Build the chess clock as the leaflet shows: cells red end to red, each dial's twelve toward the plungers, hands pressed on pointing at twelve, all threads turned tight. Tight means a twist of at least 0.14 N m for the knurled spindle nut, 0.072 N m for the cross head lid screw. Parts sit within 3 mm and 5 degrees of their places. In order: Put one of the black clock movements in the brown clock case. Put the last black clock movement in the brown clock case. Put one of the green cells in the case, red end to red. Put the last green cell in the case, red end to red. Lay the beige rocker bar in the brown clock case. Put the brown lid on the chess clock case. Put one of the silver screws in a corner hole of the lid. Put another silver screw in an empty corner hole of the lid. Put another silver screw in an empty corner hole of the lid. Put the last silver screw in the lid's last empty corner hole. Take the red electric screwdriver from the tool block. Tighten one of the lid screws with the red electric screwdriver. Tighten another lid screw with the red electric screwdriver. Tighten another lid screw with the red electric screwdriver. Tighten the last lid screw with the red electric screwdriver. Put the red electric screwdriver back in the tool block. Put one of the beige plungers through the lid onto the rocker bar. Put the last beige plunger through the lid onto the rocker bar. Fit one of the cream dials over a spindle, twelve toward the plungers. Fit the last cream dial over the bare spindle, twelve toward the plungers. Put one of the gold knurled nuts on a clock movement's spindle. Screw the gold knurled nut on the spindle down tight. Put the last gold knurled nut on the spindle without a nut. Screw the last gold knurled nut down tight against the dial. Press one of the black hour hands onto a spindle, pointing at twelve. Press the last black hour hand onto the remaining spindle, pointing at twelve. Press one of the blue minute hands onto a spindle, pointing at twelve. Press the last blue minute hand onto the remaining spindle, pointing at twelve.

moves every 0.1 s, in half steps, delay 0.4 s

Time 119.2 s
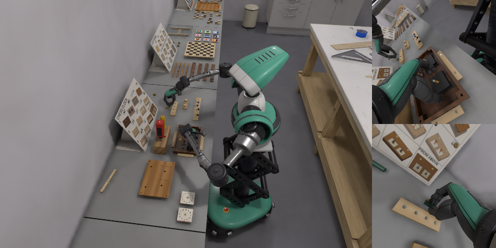C543 R474809624500600500401500512009t515535624i524559625m507559626r490541557l478541552e567762673 L508806541501600497480497402074t515498624i524409626m506409625r490459560l478460555e539764445

R550494364 L483476407501424502500l500500501
R547496363e426540421 L484484413501424502500
R543498363 L483488414501426502500
R539498364 L480490409501426502500
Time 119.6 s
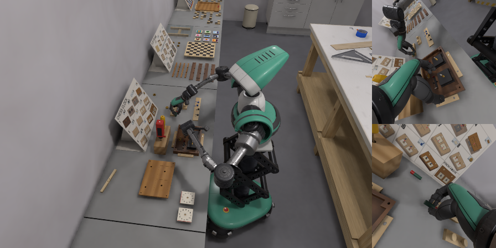C543 R485807597500600500401500512009t515535624i524559625m507558625r490543556l478542551e557770665 L505793525501600498516498401075t515499624i524408626m506408625r490460565l479461559e553754433

R536500363499498498500 L481492404500426500500
R525502368e445518384 L483496403500436500500
R512504382 L483500407501450502500
R500506411 L485506425499472503500
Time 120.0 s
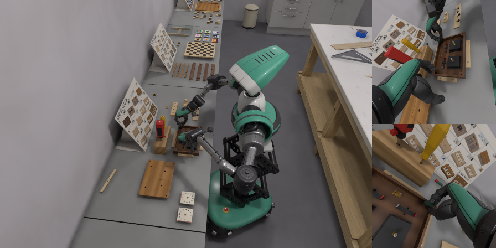C543 R494807572500600500401500512009t515535624i524559625m507558625r490543556l478542551e542778646 L502791509501600500559499420075t515499624i524408626m506408625r490459566l479461560e573742425

R491506442 L488508449498490501500
R490504473 L494504475
hold
R500500500
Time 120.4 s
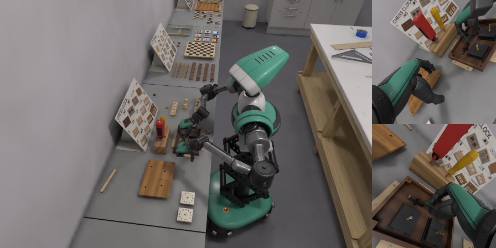C543 R498807545501600500401500511009t515535624i524559625m507558625r490543556l478542551e533781624 L497790488500600501588501452075t515499624i524408626m506408625r490459566l479461560e586734424

L501500502500500500500
hold
hold
R501500502501500502500
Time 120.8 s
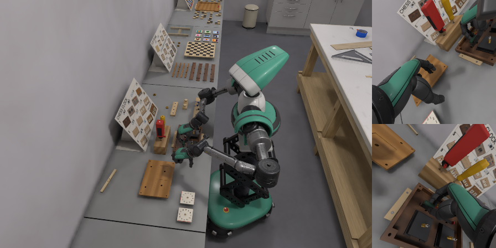C543 R496808541500600500401500511009t515535624i524559625m507558625r490543556l478542551e532781621 L496791484500600500588500452075t515499624i524408626m506408625r490459566l479461560e587733424

hold
hold
hold
hold
R500502500503500498500
